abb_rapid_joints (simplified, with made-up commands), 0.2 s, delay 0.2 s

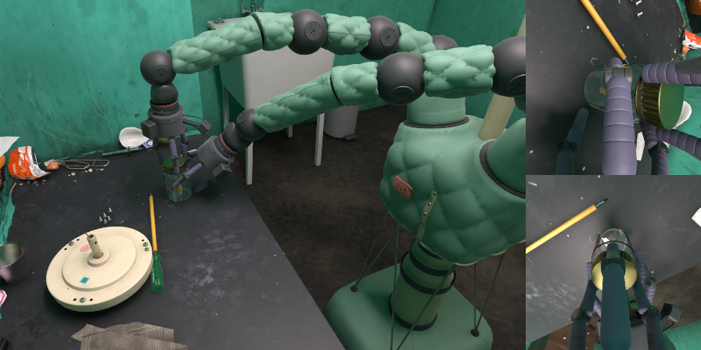R joints 6 67 0 34 -20 77 1, 738 -285 912, 1 0 -100, -6 -100 0, 56. L joints -33 67 36 33 103 -21 -17, 719 -278 850, 69 -27 -67, 63 -24 74, 79. Torso joints 201. Camera 847 520 1452, -33 -73 -60, -91 41 0
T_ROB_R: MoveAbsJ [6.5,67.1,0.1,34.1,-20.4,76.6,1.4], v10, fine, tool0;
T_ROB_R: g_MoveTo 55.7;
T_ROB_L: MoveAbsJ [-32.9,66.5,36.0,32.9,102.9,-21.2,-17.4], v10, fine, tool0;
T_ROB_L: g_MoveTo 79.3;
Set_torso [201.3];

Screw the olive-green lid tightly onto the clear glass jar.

T_ROB_R: MoveAbsJ [6.5,67.2,0.2,33.9,-20.3,76.9,59.9], v20, fine, tool0;
T_ROB_R: g_MoveTo 46.5;
T_ROB_L: MoveAbsJ [-33.0,66.7,36.0,32.8,102.7,-21.6,-17.4], v20, fine, tool0;
T_ROB_L: g_MoveTo 39.7;
